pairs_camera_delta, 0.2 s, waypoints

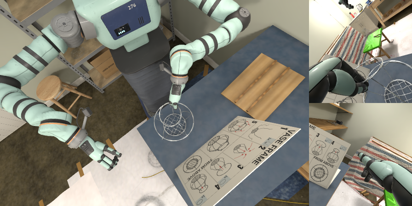R -139 167 536, 54 24 81, 45 73 -52, 0, tips 54 80 67, 19 68 88, 4 70 93. L 88 8 659, 17 47 87, 24 -87 43, 0, tips 11 -39 104, 17 -42 105, 4 -40 105. Base. Camera 1652, -20 -35 -92

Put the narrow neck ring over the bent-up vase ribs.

R: position x=+0 y=+0 z=+0 rotation rx=+0.7 ry=-0.1 rz=+0.2 thumb thumb_x=+0 thumb_y=+0 thumb_z=+0 index index_x=+0 index_y=+0 index_z=+0 middle middle_x=+0 middle_y=+0 middle_z=+0 | L: position x=+5 y=+2 z=+14 rotation rx=+0.7 ry=+0.8 rz=+1.7 thumb thumb_x=+3 thumb_y=-14 thumb_z=-7 index index_x=+0 index_y=+13 index_z=-5 middle middle_x=+0 middle_y=+5 middle_z=-3 | base forward=+0 left=+0 turn_left=+0.0
